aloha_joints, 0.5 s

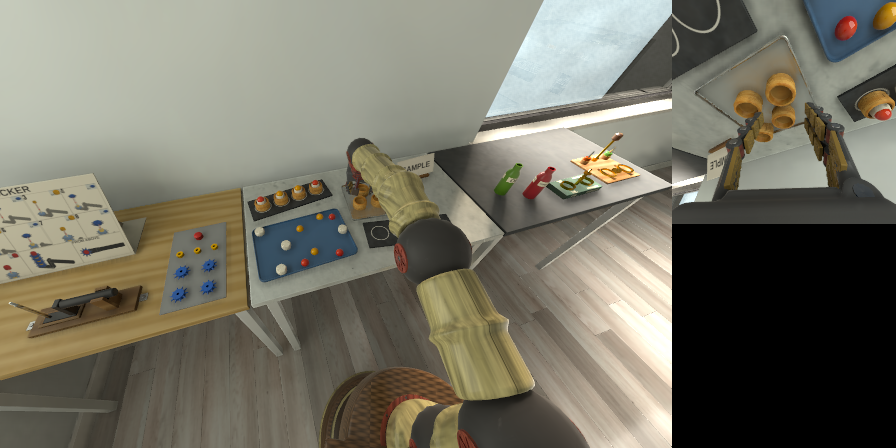R joints -18 5 67 34 -13 50 30, 778 196 102, 44 -4 -90, 10 99 1, 67. Torso joints 110. Base. Camera 54 204 737, 64 8 -77, 13 -99 0
[-0.318, 0.090, 1.169, 0.598, -0.229, 0.868, 0.531, 0.51, 0.110, 0.000, 0.000, 0.000]

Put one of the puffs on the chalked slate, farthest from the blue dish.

[-0.322, 0.099, 1.195, 0.607, -0.259, 0.842, 0.613, 0.51, 0.110, 0.000, 0.000, 0.000]
